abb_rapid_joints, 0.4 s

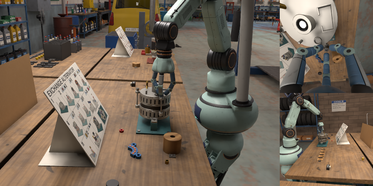R joints -49 17 104 -5 55 -87, 306 349 177, 0 1 -100, -75 66 0, 19, tips 0 -18 146, 15 9 146, -15 9 146. Torso joints 309. Base. Camera 358 1418 536, 4 -95 -32, -100 -5 3
MoveAbsJ [-49.1,16.9,104.4,-4.7,54.9,-86.7], vmax, fine, tool0;
g_MoveTo 19.1;
Set_thumb [0.0,-17.8,146.3];
Set_index [15.1,8.6,146.4];
Set_middle [-15.0,8.9,146.3];
Set_torso [308.7];
Set_base [0.0,0.0,0.0];

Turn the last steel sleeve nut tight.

MoveAbsJ [-49.2,17.2,104.5,-5.1,54.8,-130.1], vmax, fine, tool0;
g_MoveTo 10.7;
Set_thumb [0.0,-13.8,146.3];
Set_index [11.1,6.6,146.4];
Set_middle [-11.0,6.9,146.3];
